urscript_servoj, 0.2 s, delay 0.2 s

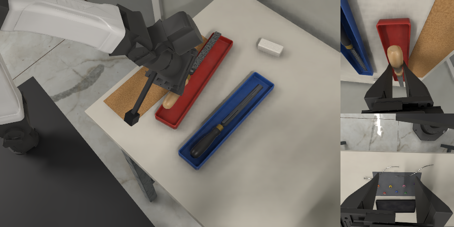R joints -23 6 98 77 89 -25, 286 -416 179, -1 2 -100, -2 100 2, 75. L joints 24 10 121 25 103 40, 390 165 65, 44 4 -90, -30 95 -10, 23. Camera 135 -204 824, 24 39 -89, 76 -64 -7
servoj([-0.4094, 0.0985, 1.7107, 1.3503, 1.5612, -0.4301]) # right
rq_move(0) # right
servoj([0.4140, 0.1707, 2.1175, 0.4448, 1.7892, 0.6984]) # left
rq_move(178) # left

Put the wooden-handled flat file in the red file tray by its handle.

servoj([0.4327, 0.2285, 2.1879, 0.3092, 1.8003, 0.6992]) # left
rq_move(212) # left
